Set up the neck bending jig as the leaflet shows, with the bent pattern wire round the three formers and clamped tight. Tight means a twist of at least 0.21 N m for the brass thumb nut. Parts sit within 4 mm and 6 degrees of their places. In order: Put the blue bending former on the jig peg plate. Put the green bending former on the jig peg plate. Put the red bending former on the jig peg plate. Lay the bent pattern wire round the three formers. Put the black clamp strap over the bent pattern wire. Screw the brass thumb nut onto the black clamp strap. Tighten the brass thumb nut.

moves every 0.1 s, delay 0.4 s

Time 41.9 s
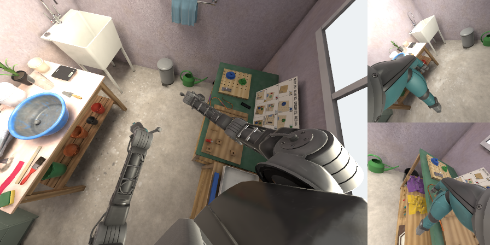C569 R528716373505600496574499567070t515489623i515604624m506544574r490541566e565640292 L443675300500600499567499426096t515512623i521394624m504394625r487393622e435636194

R505501466493493490500t500514500i500487500
R507502460492492488500t500507500i500492500
R507502457491491487500t500507500i501496500r500500499
R506501456491491486500t500503500i500496500r500499500
R506501455491491486500
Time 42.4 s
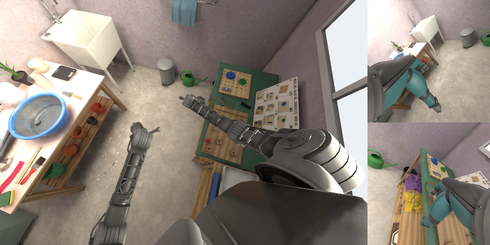C569 R531716360518598490567496574035t515512624i515580625m506544574r490541566e568642288 L443675300500600499567499426096t515512623i521394624m504394625r487393622e435636194

R506502455491491487500t501500500i500498500r500500501
R507502455490491487500t501509499i501490499m500500498r500501499e509503488
R507502455490492486500t500499500i500499500m500500501r500501500e507502490
R506502456491491486500t500507499i501494499m500500499r500500499
R506502455491491487500t499497501i499505501m500500501r500500501
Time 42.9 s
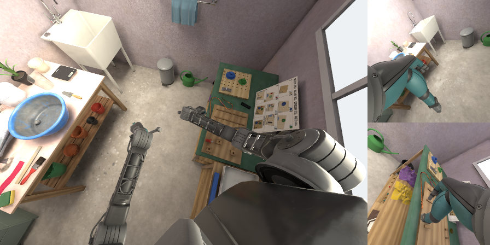C569 R534717339540590481555494584029t515516624i515576625m506544574r490540566e573645279 L443675300500600499567499426096t515512623i521394624m504394625r487393622e435636194

R507504457491492487500
R507507460492493488500
R505513468493494490500t500499500i500501500
R504521476495495493500
R501525487497497496500
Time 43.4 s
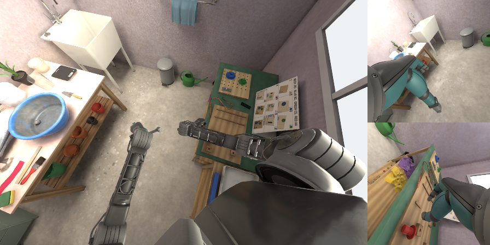C569 R539717314565572475538497592026t515518625i515575626m506544574r490541566e576646273 L443675300500600499567499426096t515512623i521394624m504394625r487393622e435636194

R500525494
R500520498
R501513500
R500507501
hold
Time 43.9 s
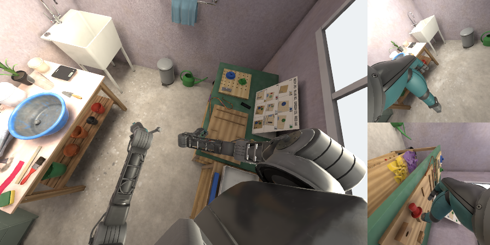C569 R541728305573564475532500595027t515518625i515575626m506544574r490541566e571648269 L443675300500600499567499426096t515512623i521394624m504394625r487393622e435636194

hold
hold
hold
hold
hold
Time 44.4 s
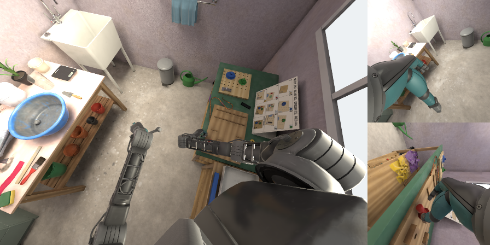C569 R541731305572564475532500595027t515518625i515575626m506544574r490541566e569648268 L443675300500600499567499426096t515512623i521394624m504394625r487393622e435636194

Rt500502500i500497500
R501501499t501507499i501492499m500500499r500500499
R502502497t500502500i500498500m500500501r500499500
R503503497t500501500m500500501
R503504497m500500501
R503504498500501500500
R503505498
R502505499
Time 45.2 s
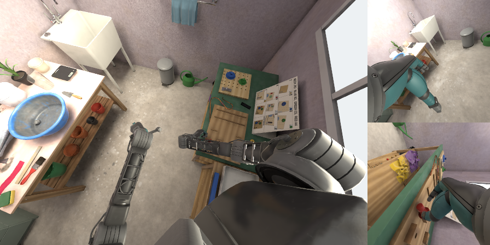C569 R542731304572564475532500595022t515521624i515572626m506543574r490540566e569648268 L443675300500600499567499426096t515512623i521394624m504394625r487393622e435636194

R502505499
R502505499
R502505499
R502505499
R501505499
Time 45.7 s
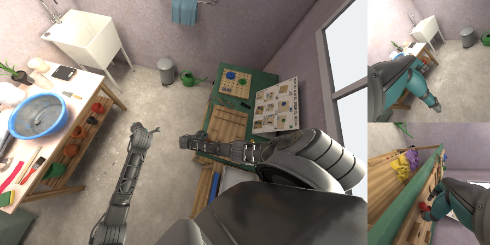C569 R543734303572564475533500594022t515521624i515573626m506543574r490540566e569648267 L443675300500600499567499426096t515512623i521394624m504394625r487393622e435636194

R501505499
R501505500
R501505500
R501506500
R500505500
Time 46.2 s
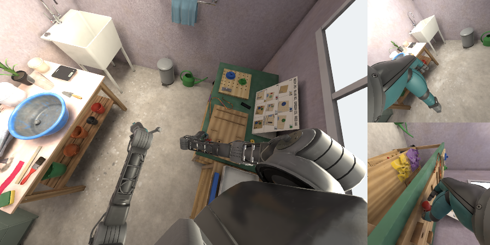C569 R544737303572564475533500594022t515521624i515573626m506543574r490540566e568648267 L443675300500600499567499426096t515512623i521394624m504394625r487393622e435636194

R500500500
Ri501500500
hold
hold
hold
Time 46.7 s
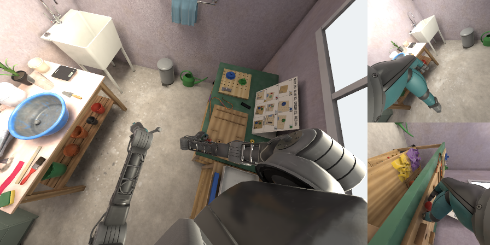C569 R544738303572564475533500594023t514521624i515573626m506543574r490540566e566648267 L443675300500600499567499426096t515512623i521394624m504394625r487393622e435636194

hold
R500498500t500503500i500497500
R500497500t500505500i500494500
R500497500t500505500
Rt500505500i500494500
Rt500504500i500494500
Rt500504500i500494500
Rt500504500i500494500
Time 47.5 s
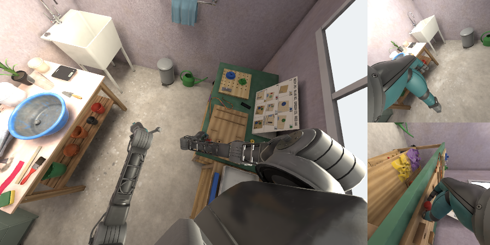C569 R544737303572564475533500594016t515525624i515568626m506543574r490540566e568648267 L443675300500600499567499426096t515512623i521394624m504394625r487393622e435636194

Rt500502500i500498500
Rt501510497i502489496m500500499r500501499
Rt502520493i504479492m500500497r500500497
Rt503528489i505472487
R500497500i505474488m500500497r500500497
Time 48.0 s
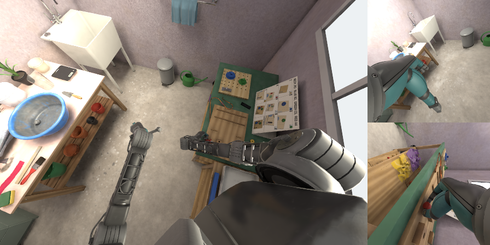C569 R544737303572564475533500594009t515528625i515562626m506543575r490540566e568648267 L443675300500600499567499426096t515512623i521394624m504394625r487393622e435636194

R500493500t503527489i504473487m500500497r500500497
R501486501i505473488m500500497r500500497
R500479501m500500497r500500497
R500471500
R500465500t503527490m500500497r500501497
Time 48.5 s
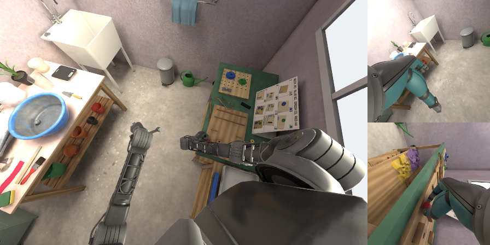C569 R544736303572564475533500594007t515531624i515561625m506544571r490540563e569648267 L443675300500600499567499426096t515512623i521394624m504394625r487393622e435636194

R499462500e518499493
R499462500e510501476
R500469499m500500497r500501498e503502469
R501479498e499502475
R501489500e498501487
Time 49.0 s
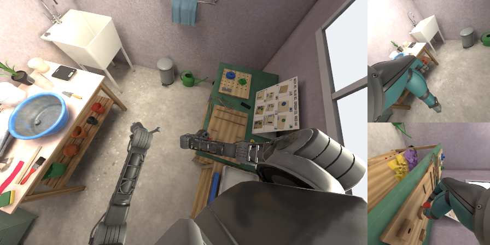C569 R544722303572565475533500594007t515531624i515561625m507544567r490541558e578648266 L443675300500600499567499426096t515512623i521394624m504394625r487393622e435636194

Rm500501498r500502499
hold
hold
hold
B503496498
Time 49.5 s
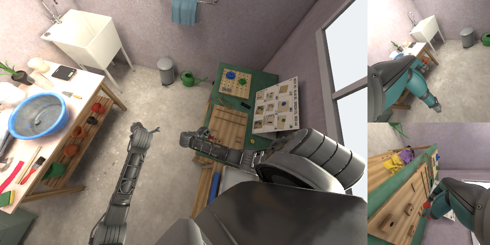C569 R544711303572565474534500594007t515531624i515561625m507544564r490542556e579648256 L443675300500600499567499426096t515512623i521394624m504394625r487393622e435636194

B507489496
B512479492
B517471489
B523464486
B527457484
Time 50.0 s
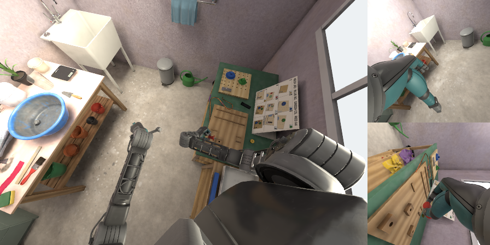C569 R544711303572564474533500594007t515531624i515561625m507545562r490544555e579648256 L442675300500600499567499426096t515512623i521394624m504394625r487393622e435636194

B531451482
B534447480
B538444478
B540442477
B542442477
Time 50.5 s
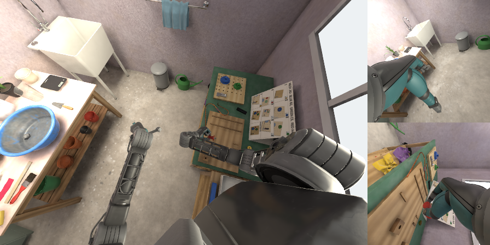C569 R544711303572564475533500594007t515531624i515561625m507545562r490544555e578648256 L443675300500600499567499426096t515512623i521394624m504394625r487393622e435636194

B543442477
B544444477
B543447477
B541451479
B537455481
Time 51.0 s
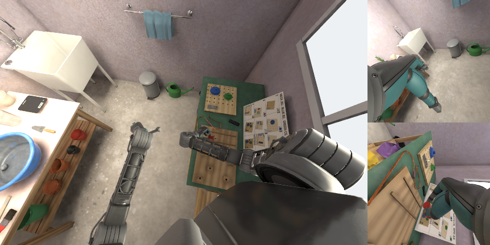C569 R544711303572565475533500594007t515531624i515561625m507545562r490544555e578648253 L442675300500600499567499426096t515512623i521394624m504394625r487393622e435636189

B534461483
R500500499 B530468486
B524474489
B517481492
B511489494
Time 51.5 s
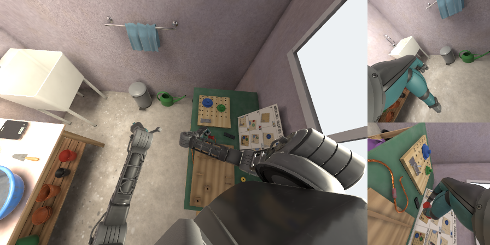C569 R545711303572564475533500594007t515531624i515561625m507545562r490544555e578648254 L443675300500600499567499426096t515512623i521394624m504394625r487393622e435636191

hold
hold
hold
hold
hold
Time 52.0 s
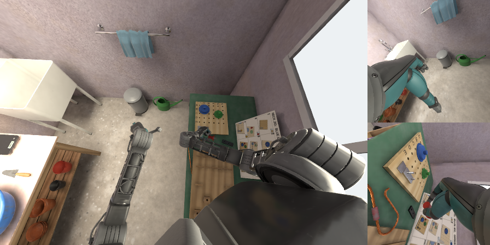C569 R544711303572565475533500594007t515531624i515561625m507545562r490544555e579648256 L442675300500600499567499426096t515512623i521394624m504394625r487393622e435636194

hold
hold
R501500503501500502500
R502499507502500504500
R505498513504501508500
R507498518506501511500
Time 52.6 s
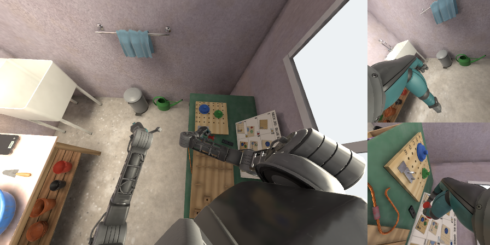C569 R544711303572564475533500594007t515531624i515561625m507545562r490544555e578648256 L443675300500600499567499426096t515512623i521394624m504394625r487393622e435636194

R509499523507502514500
R509499525508502516500
R510498527508502517500
R510498526509502517500
R510498527509502517500
